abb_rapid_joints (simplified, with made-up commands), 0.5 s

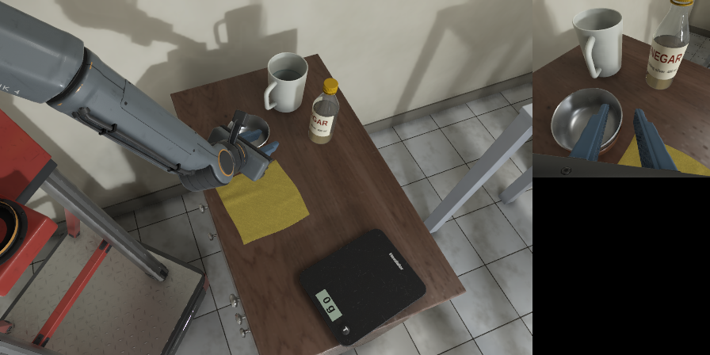R joints -34 22 129 102 37 47, 442 452 71, 7 76 -65, 97 -20 -13, 39. Torso joints 565. Camera 659 -40 835, -20 46 -87, 91 41 1
MoveAbsJ [-34.2,22.5,129.1,101.6,36.8,47.5], v10, fine, tool0;
g_MoveTo 38.6;
Set_torso [565.0];

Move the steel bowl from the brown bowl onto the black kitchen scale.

MoveAbsJ [-34.3,22.6,129.1,102.0,36.8,47.1], v10, fine, tool0;
g_MoveTo 3.1;
